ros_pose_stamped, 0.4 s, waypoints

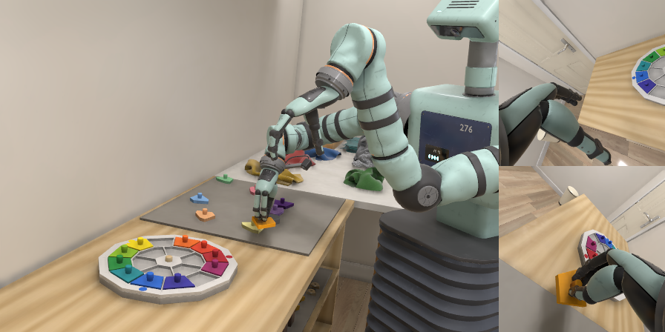R 423 -263 84, -2 0 -100, 85 53 -2, 5, tips 13 30 105, 20 49 105, 5 47 105. L 575 52 327, 0 0 -100, -100 0 0, 81, tips 13 10 103, 18 -89 104, 3 -89 105. Base. Camera 1074 733 504, -50 -83 -24, -87 50 8
right_pose: {position: {x: 0.4232, y: -0.2632, z: 0.0839}, orientation: {x: -0.483, y: -0.876, z: 0.006, w: 0.006}}
right_gripper: {position: 0.0054}
right_thumb: {thumb_x: 0.0133, thumb_y: 0.0300, thumb_z: 0.1047}
right_index: {index_x: 0.0198, index_y: 0.0494, index_z: 0.1055}
right_middle: {middle_x: 0.0048, middle_y: 0.0467, middle_z: 0.1055}
left_pose: {position: {x: 0.5752, y: 0.0524, z: 0.3268}, orientation: {x: -0.707, y: 0.707, z: 0.001, w: 0.000}}
left_gripper: {position: 0.0806}
left_thumb: {thumb_x: 0.0127, thumb_y: 0.0103, thumb_z: 0.1033}
left_index: {index_x: 0.0178, index_y: -0.0890, index_z: 0.1043}
left_middle: {middle_x: 0.0034, middle_y: -0.0895, middle_z: 0.1053}
base: {forward: 0.0000, left: 0.0000, turn_left: 0.000}

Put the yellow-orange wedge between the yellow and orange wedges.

right_pose: {position: {x: 0.5125, y: -0.2682, z: 0.0839}, orientation: {x: -0.709, y: -0.705, z: 0.003, w: 0.002}}
right_gripper: {position: 0.0000}
right_thumb: {thumb_x: 0.0141, thumb_y: 0.0428, thumb_z: 0.1004}
right_index: {index_x: 0.0183, index_y: 0.0419, index_z: 0.1030}
right_middle: {middle_x: 0.0046, middle_y: 0.0402, middle_z: 0.1026}
left_pose: {position: {x: 0.5753, y: 0.0526, z: 0.3264}, orientation: {x: -0.707, y: 0.707, z: 0.002, w: 0.000}}
base: {forward: 0.0000, left: 0.0001, turn_left: 0.000}
